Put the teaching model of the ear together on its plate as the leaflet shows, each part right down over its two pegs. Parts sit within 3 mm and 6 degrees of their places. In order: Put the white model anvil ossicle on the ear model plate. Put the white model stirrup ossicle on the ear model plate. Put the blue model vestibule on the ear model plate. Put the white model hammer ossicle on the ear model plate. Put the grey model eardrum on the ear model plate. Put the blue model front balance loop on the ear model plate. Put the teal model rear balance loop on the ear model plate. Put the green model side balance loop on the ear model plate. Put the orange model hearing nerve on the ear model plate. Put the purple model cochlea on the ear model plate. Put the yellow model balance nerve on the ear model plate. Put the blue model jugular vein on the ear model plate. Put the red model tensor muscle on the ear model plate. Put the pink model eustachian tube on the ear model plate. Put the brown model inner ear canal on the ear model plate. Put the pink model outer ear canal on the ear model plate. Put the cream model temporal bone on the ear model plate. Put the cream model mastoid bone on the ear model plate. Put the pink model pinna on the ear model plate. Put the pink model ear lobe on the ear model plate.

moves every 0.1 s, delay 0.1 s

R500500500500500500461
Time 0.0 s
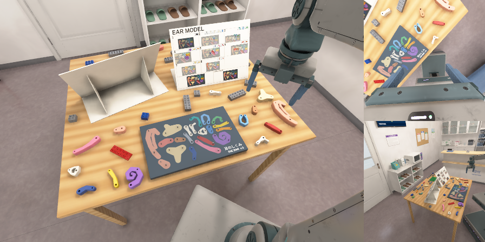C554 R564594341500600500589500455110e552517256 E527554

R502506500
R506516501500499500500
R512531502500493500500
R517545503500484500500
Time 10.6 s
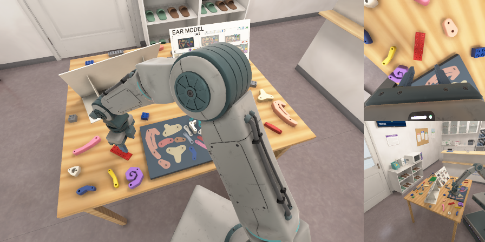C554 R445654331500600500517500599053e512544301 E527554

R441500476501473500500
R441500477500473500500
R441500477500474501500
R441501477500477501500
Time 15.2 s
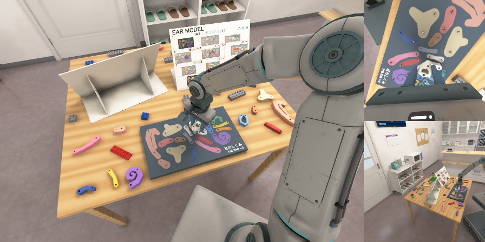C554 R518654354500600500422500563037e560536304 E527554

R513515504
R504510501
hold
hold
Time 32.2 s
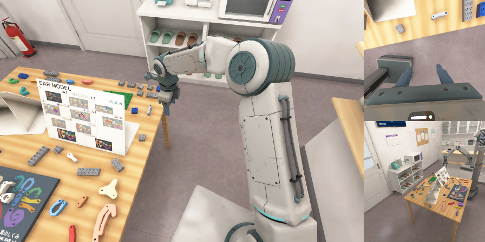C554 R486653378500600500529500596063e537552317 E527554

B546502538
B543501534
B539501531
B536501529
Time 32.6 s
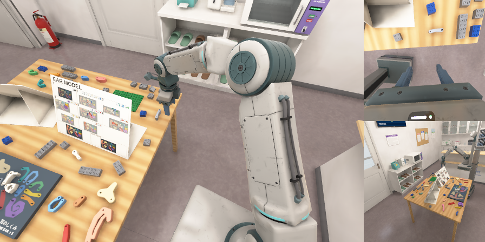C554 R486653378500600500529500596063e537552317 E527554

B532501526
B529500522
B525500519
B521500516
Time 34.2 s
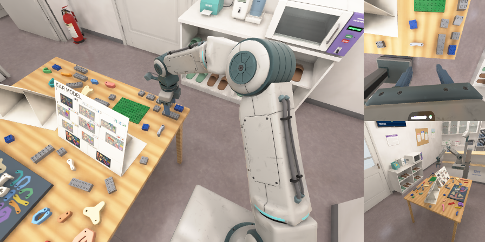C554 R487653378500600500529500596063e536552317 E527554

B564499500
B566499500
B567500501
B566500502
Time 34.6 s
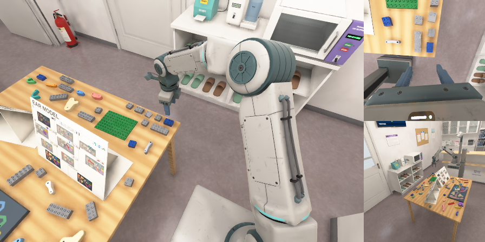C554 R487653378500600500529500596063e536552316 E527554

B562500501
B557500500
B550500500
B543500500
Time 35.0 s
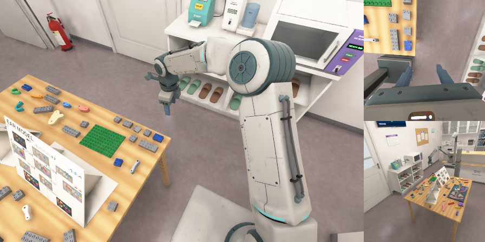C554 R486653378500600500529500596063e536552317 E527554

B533500500
B523500500
B512500500
hold
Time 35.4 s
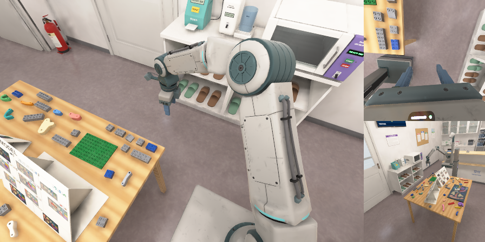C554 R486653378500600500529500596063e537552318 E527554

hold
hold
hold
hold
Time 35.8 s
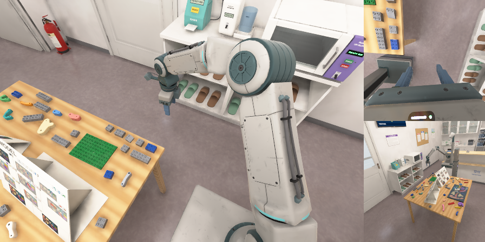C554 R486653378500600500529500596063e537552319 E527554

B501500501
B504500503
B509500507
B514500512
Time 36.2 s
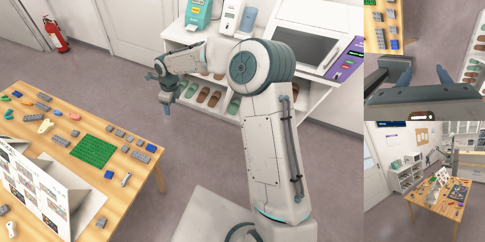C554 R487653378500600500529500596063e537552319 E527554

B518500516
B523500520
B528501523
R500500500 B532501527
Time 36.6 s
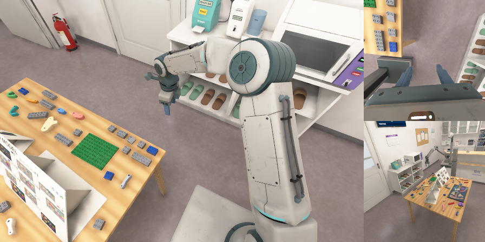C554 R487653378500600500529500596063e538552318 E527554

R499500500 B535501529
B539501532
B544501536
B548502540
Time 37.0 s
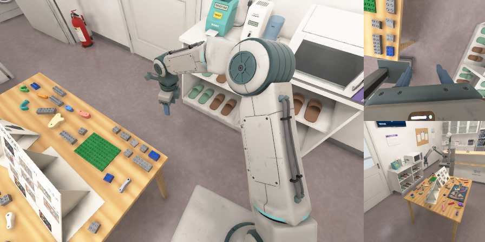C554 R486653378500600500529500596063e537552317 E527554

B551502544
B554502547
B557503548
R500500500 B561503551
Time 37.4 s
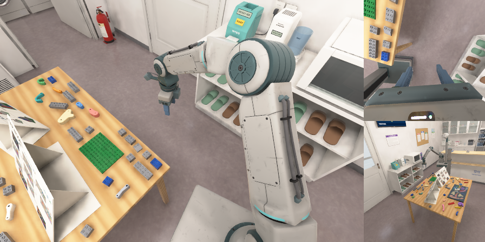C554 R486653378500600500529500596063e537552317 E527554

B563503553
B565503554
B568504557
B570504559
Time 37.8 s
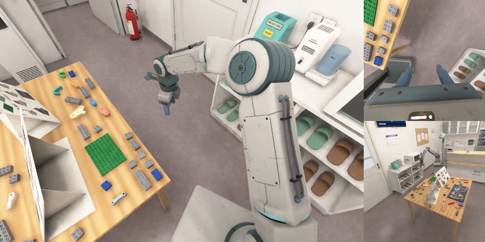C554 R486653378500600500529500596063e537552316 E527554

B571504560
B572504560
B574505562
B575505562
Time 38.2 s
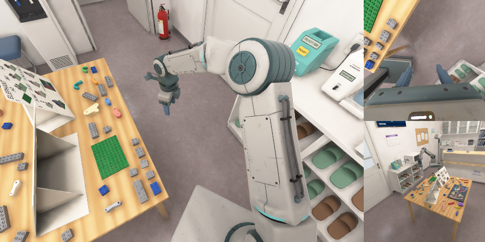C554 R486653378500600500529500596063e537552316 E527554

B575505562
B575505561
B575505562
B575505561
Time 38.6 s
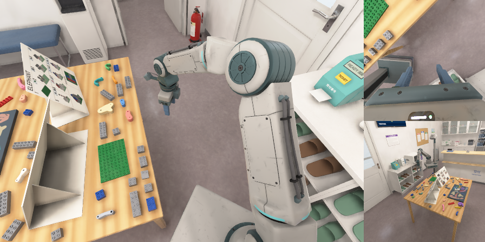C554 R486653378500600500529500596063e537552316 E527554

B574505561
B573505560
B572505559
B570504557
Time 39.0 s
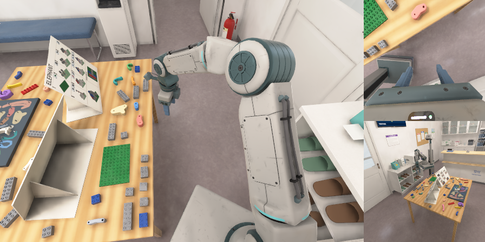C554 R486653378500600500529500596063e537552316 E527554

B569504556
B567504555
B564504554
B561504550
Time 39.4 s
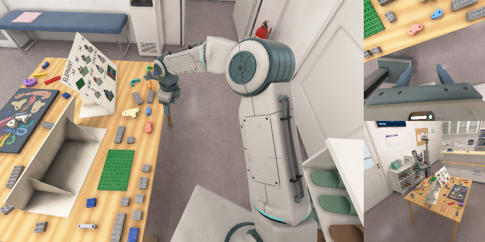C554 R486653378500600500529500596063e537552316 E527554

B559503546
B556503543
B552503541
B549502539
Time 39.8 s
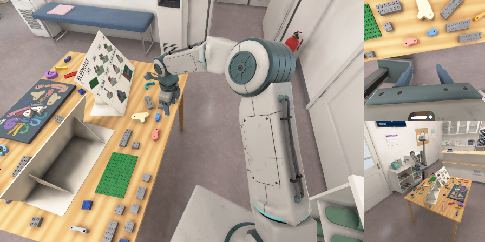C554 R486653378500600500529500596063e537552317 E527554

B546502534
B542501530
B537501528
B533501525
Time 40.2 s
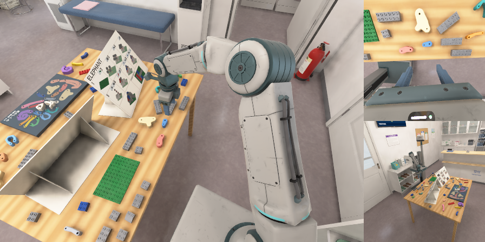C554 R486653378500600500529500596063e537552317 E527554

B529501522
R501500500 B525501517
B521500513
B516500510
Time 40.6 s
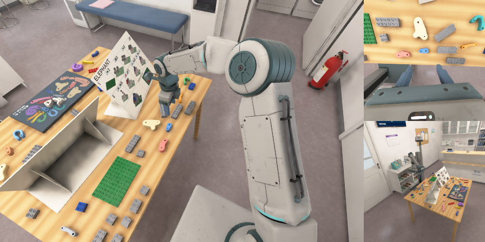C554 R486653378500600500529500596063e537552318 E527554

B511500507
B507500506
hold
hold
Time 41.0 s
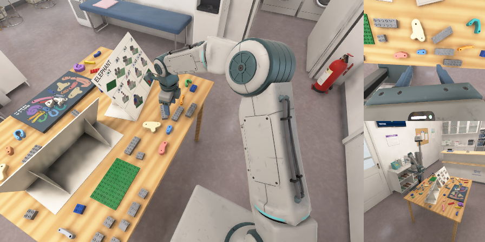C554 R486653378500600500529500596063e537552319 E527554

hold
hold
hold
hold
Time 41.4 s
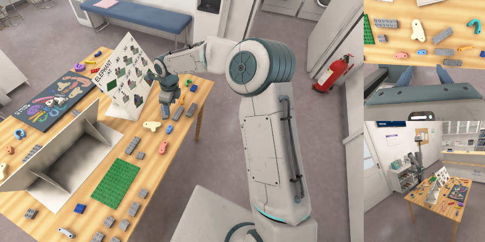C554 R486653378500600500529500596063e537552319 E527554

hold
hold
R500502500
R498511500
R495524499
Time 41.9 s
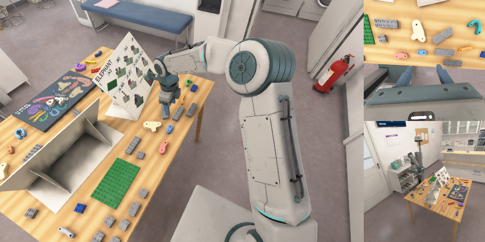C554 R486653378500600500529500596063e537552319 E527554

R492540499500499500500
R491551499
R492552499500498500500
R494546499
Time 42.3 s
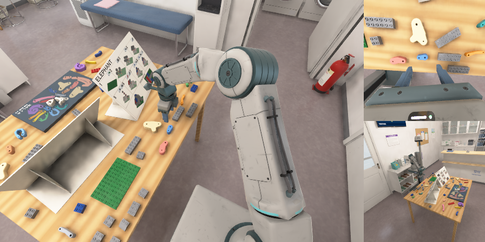C554 R483669377500600500528500596063e533561324 E527554

R497534499
R498522500
R500510500
hold
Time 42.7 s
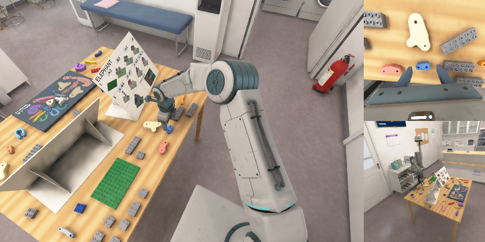C554 R481684377500600500527500596063e529570329 E527554

hold
hold
R499510498
R499519495500501500500
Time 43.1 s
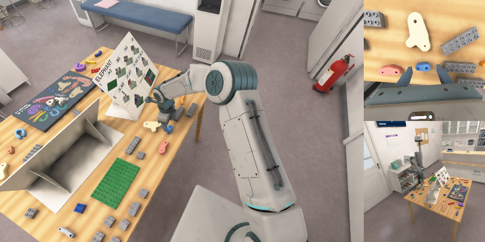C554 R481685377500600500527500596063e529570329 E527554

R499521496
R499516498500501500473
R500509500
hold
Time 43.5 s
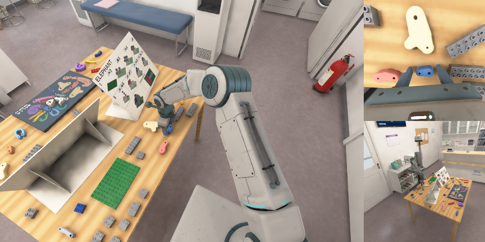C554 R481693376500600500528500596049e527575331 E527554

hold
R501500500
R501490500
R501476500
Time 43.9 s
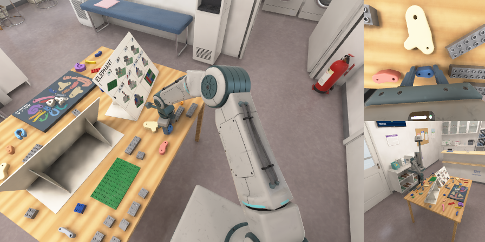C554 R481693376500600500528500596046e527575331 E527554

R504464497
R512461493500502500500
R527469482500506500500
R543480471500509500500
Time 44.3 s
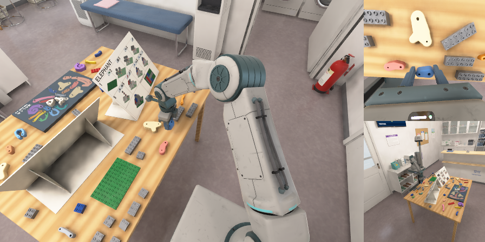C554 R485678374500600500530500595046e531565326 E527554

R552490466500512500500
R554496465499513500500
R553499464499514500500
R553499464499514500500
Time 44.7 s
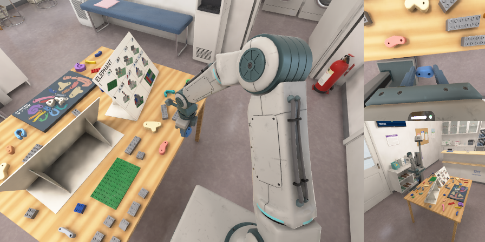C554 R507675359500600500547500588046e542549318 E527554

R554499464500514500500
R553499465500514500500
R553499464499513499500
R553498465499513499500
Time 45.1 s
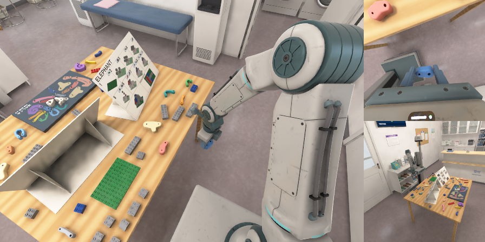C554 R530675344499600501564500576046e551540309 E527554

R550498467500511500500
R545499469500507500500
R535500475499503500500
R525500483
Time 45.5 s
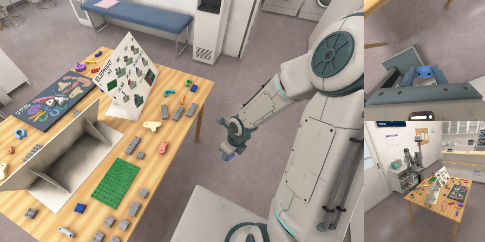C554 R551674331500600500574500567046e561534301 E527554

R514500491
hold
hold
R500499501500501500500
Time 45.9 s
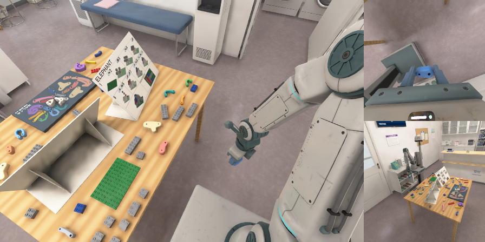C554 R556674327500600500574500567046e565533298 E527554

R500499500
E498500
E484500
E456500
